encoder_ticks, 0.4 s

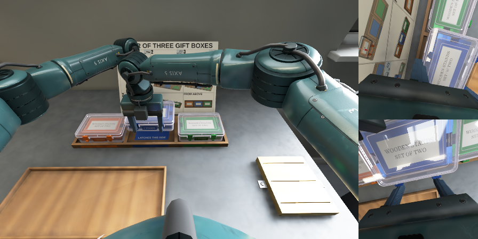R joints 97 -8 -103 63 -78 81 -110, 477 102 98, 1 -1 -100, 0 -100 1, 74. L joints 88 17 -89 49 -78 80 -59, 619 103 99, 1 -28 -96, -100 -1 -1, 0. Torso joints 323. Base. Head 0 43. Camera 112 0 476, 73 0 -68, 0 -100 0
3149,1957,877,2767,1156,2972,792,74,3047,2245,1031,2608,1159,2954,1374,0,323,0,0,2048,2048,2537

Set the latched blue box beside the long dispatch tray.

3100,1941,836,2750,1106,2919,792,74,2993,2261,1025,2628,1148,2901,1366,0,323,0,0,2048,2048,2537
